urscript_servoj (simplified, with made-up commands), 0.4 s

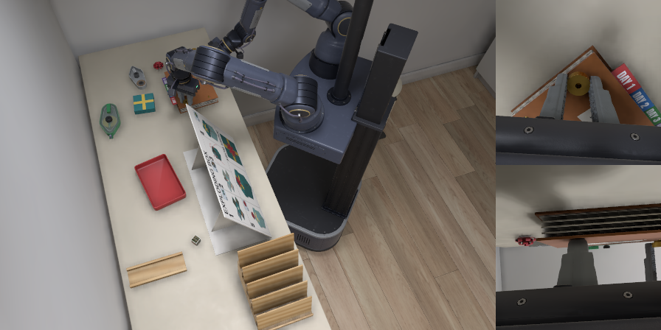R joints -32 67 -30 109 137 54 -162, 533 44 43, 54 68 -50, -78 63 0, 0. L joints 21 46 25 96 -50 53 -55, 497 229 47, 0 0 -100, 100 5 0, 24. Torso joints 580. Base. Camera -200 1134 1394, 23 -47 -85, -90 -44 0
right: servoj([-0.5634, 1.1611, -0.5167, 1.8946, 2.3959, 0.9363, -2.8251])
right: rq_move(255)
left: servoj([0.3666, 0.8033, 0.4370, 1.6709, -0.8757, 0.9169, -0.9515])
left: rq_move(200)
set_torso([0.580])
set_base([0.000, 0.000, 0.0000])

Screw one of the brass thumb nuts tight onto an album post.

right: servoj([-0.5632, 1.1651, -0.5160, 1.8920, 2.3927, 0.9263, -2.8202])
right: rq_move(254)
left: servoj([0.4740, 0.8461, 0.5964, 1.6695, -0.9960, 0.9955, -1.7992])
left: rq_move(213)
set_base([0.000, 0.000, -0.0001])
